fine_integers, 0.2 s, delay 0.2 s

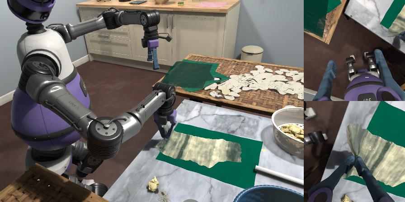R 478 -302 41, 0 0 -100, 84 -55 0, 2. L 513 -11 254, 0 0 -100, 0 -100 0, 100. Camera 260 -1043 687, 19 83 -52, 96 -26 -6
47784,-30237,4089,-27615,-14912,-45,176,51329,-1108,25357,-31411,-29,3,10000

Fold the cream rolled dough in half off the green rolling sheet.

52727,-33355,10525,-27608,-15068,23,146,51345,-1124,25339,-31410,-22,1,10000
